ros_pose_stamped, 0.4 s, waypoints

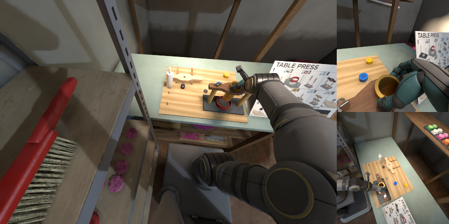R 444 -121 983, 43 29 -85, 56 -83 0, 49, tips 12 7 104, 18 68 105, 3 69 105. Base. Camera 6 167 1393, 51 6 -86, 12 -99 0
pose: {position: {x: 0.4444, y: -0.1206, z: 0.9829}, orientation: {x: -0.920, y: -0.284, z: -0.257, w: 0.080}}
gripper: {position: 0.0488}
thumb: {thumb_x: 0.0118, thumb_y: 0.0073, thumb_z: 0.1044}
index: {index_x: 0.0177, index_y: 0.0682, index_z: 0.1053}
middle: {middle_x: 0.0034, middle_y: 0.0693, middle_z: 0.1052}
base: {forward: 0.0000, left: 0.0000, turn_left: 0.000}

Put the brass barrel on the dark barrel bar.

pose: {position: {x: 0.4438, y: -0.1203, z: 0.9828}, orientation: {x: -0.920, y: -0.283, z: -0.257, w: 0.081}}
gripper: {position: 0.0543}
thumb: {thumb_x: 0.0112, thumb_y: 0.0045, thumb_z: 0.1045}
index: {index_x: 0.0176, index_y: 0.0715, index_z: 0.1049}
middle: {middle_x: 0.0034, middle_y: 0.0727, middle_z: 0.1053}
base: {forward: -0.0001, left: 0.0001, turn_left: 0.000}
